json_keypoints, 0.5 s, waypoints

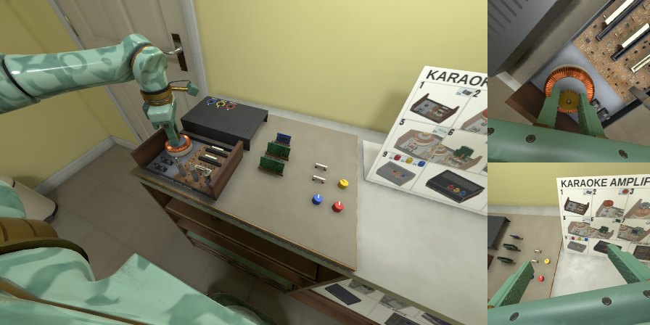R 478 -275 1179, 66 24 -71, 34 -94 0, 110. L 456 383 925, 0 0 -100, -83 -56 0, 27. Base. Head 24 49. Camera 183 32 1263, 59 27 -76, 41 -91 0
{"right": {"points": [399.5, -304.3, 1264.7, 456.1, -214.0, 1179.5, 500.7, -336.0, 1178.9]}, "left": {"points": [456.1, 383.0, 1045.4, 437.0, 370.0, 925.3, 475.7, 396.2, 925.4]}, "base": [0.0, 0.0, 0.000], "head": [0.420, 0.862]}

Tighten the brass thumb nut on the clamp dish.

{"right": {"points": [399.3, -304.6, 1264.7, 455.9, -214.2, 1179.5, 500.5, -336.3, 1178.8]}, "left": {"points": [455.8, 382.5, 1045.9, 436.3, 376.8, 925.8, 475.6, 388.5, 925.9]}}
